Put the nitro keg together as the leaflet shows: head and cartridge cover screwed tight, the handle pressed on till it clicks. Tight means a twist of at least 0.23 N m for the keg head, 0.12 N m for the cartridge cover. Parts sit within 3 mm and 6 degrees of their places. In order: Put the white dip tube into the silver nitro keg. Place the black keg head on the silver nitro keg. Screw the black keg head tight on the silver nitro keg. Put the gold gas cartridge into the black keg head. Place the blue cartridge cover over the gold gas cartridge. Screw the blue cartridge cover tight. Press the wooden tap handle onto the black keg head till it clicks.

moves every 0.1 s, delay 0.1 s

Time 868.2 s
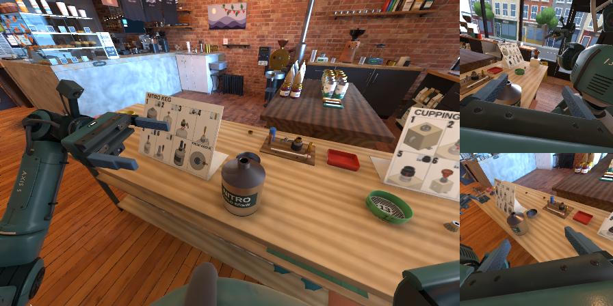C537 R583522274464550579590497543110e623563209 L463543313599508486485508401110e398590268 E492537

B500466508
B500468508
B501470508
B501471508
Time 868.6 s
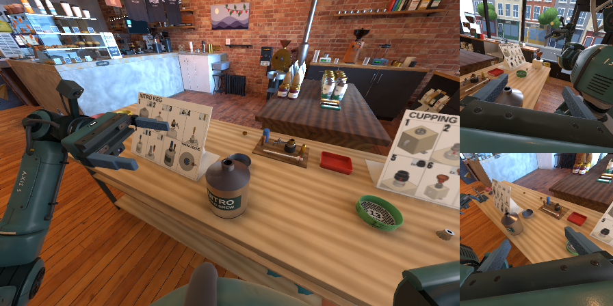C537 R583522274464550579590497543110e622563209 L463543313599508486485508401110e398590268 E492537

B501473507
B500475506
B500478505
B500480505
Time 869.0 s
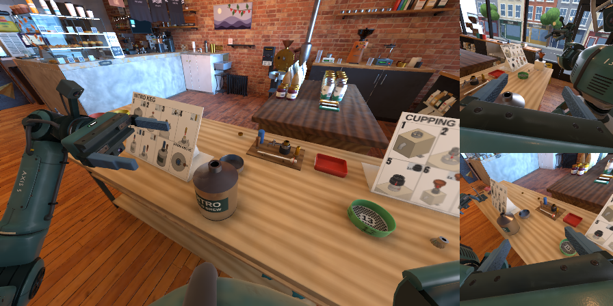C537 R583522274464550579590497543110e622563209 L463543313599508486485508401110e398590267 E492537

B500483504
B500485504
B500488503
B500490502
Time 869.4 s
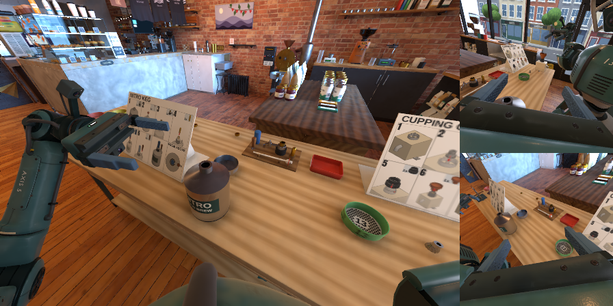C537 R583522274464550579590497543110e622563209 L463543313599508486485508401110e398590268 E492537

B500493502
hold
B500499501
hold
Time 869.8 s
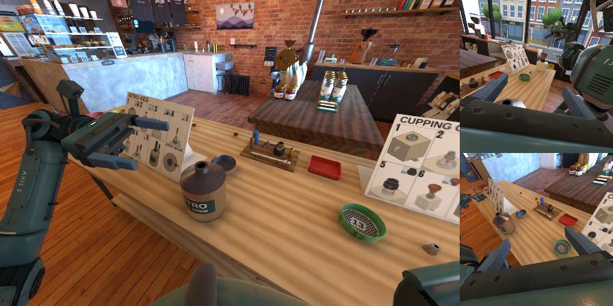C537 R583522274464550579590497543110e622563209 L463543313599508486485508401110e398590268 E492537

hold
R501501502500500500460 L500500500500499500460
R506506510499502500460 L496498500499497502460
R512513521497505500460 L491497499498493505460
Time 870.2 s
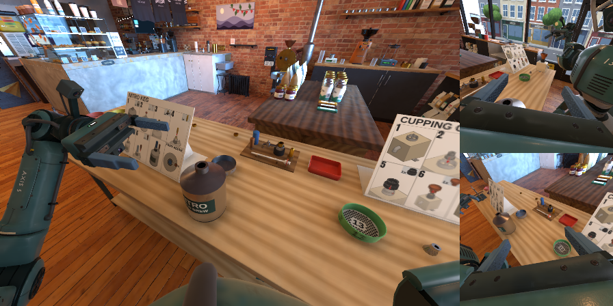C537 R583522274464550579590497543109e622563209 L463543313599508486486508401104e398590267 E492537

R519520533496508499460 L487494499497489508465
R523525542495510499460 L483493499497486510500
R525527546494510499460 L480492499497485511500
R525528546494511499460 L479493498496484511500
